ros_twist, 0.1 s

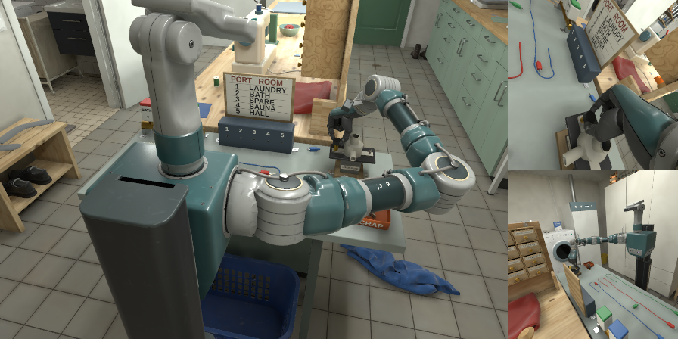R 595 -268 1007, 0 0 -100, 68 73 1, 10, tips 15 29 124, 16 64 124, 7 43 69, -10 41 62, -22 40 56. Base. Camera -380 -223 1558, 80 18 -58, 22 -97 0

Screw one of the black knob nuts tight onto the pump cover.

twist: {linear: {x: -0.008, y: -0.010, z: -0.007}, angular: {x: 0.01, y: 0.06, z: -1.74}}
gripper: {position: 0.000}
thumb: {thumb_x: -0.002, thumb_y: 0.010, thumb_z: -0.009}
index: {index_x: 0.000, index_y: 0.000, index_z: 0.000}
middle: {middle_x: 0.000, middle_y: 0.002, middle_z: -0.015}
ring: {ring_x: -0.002, ring_y: 0.015, ring_z: -0.023}
little: {little_x: 0.000, little_y: 0.009, little_z: -0.011}
cmd_vel: {linear: {x: 0.000, y: 0.000}, angular: {z: 0.00}}
